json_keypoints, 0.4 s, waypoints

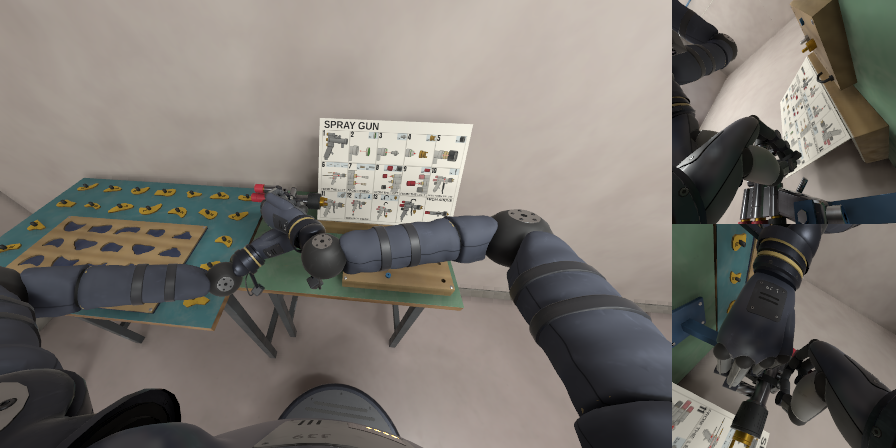R 514 168 1043, 98 5 -19, -4 100 4, 0, tips 18 41 105, 19 50 107, 7 43 64, -10 41 57, -21 40 52. L 525 166 965, 100 -4 1, 5 97 -23, 1, tips 20 -38 124, 22 -54 125, 8 -54 125, -10 -43 56, -22 -42 51. Base. Camera 129 11 1394, 67 8 -74, 12 -99 0
{"right": {"points": [396.0, 162.6, 1065.4, 514.1, 158.3, 1042.3, 513.3, 178.3, 1043.0], "thumb": [17.5, 40.6, 104.8], "index": [19.4, 50.4, 107.0], "middle": [6.8, 43.5, 64.3], "ring": [-9.6, 41.2, 57.3], "little": [-21.3, 40.5, 51.8]}, "left": {"points": [405.6, 171.3, 963.3, 526.0, 176.4, 962.3, 525.0, 155.6, 967.1], "thumb": [20.0, -37.6, 124.0], "index": [21.8, -53.8, 125.2], "middle": [8.2, -54.4, 125.2], "ring": [-9.9, -42.7, 56.3], "little": [-21.9, -41.6, 50.8]}, "base": [0.0, 0.0, 0.000]}

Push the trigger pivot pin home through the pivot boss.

{"right": {"points": [396.9, 162.0, 1065.4, 514.9, 157.0, 1042.3, 514.2, 176.9, 1043.1], "thumb": [18.6, 45.0, 103.3], "index": [20.4, 45.4, 104.5], "middle": [6.8, 45.3, 62.5], "ring": [-10.2, 43.7, 55.4], "little": [-21.0, 40.7, 51.4]}, "left": {"points": [406.6, 171.6, 965.6, 527.0, 176.2, 965.2, 526.0, 156.7, 969.8], "thumb": [18.9, -51.6, 119.0], "index": [21.3, -46.3, 122.6], "middle": [6.7, -47.9, 122.2], "ring": [-10.0, -42.5, 56.2], "little": [-21.4, -41.2, 51.1]}}
